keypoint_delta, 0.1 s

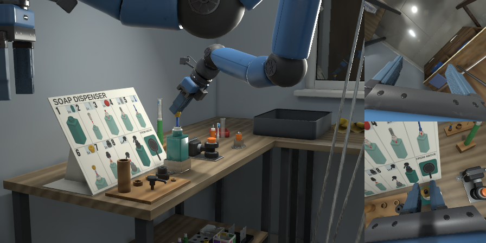R -19 179 1419, -55 76 35, 54 0 84, 22. L -260 53 669, 0 100 0, 2 0 -100, 94. Base. Camera 386, 0 15 99, 100 0 0

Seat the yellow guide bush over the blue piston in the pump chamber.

R501511499504501508495501493 L500500500 B500500500
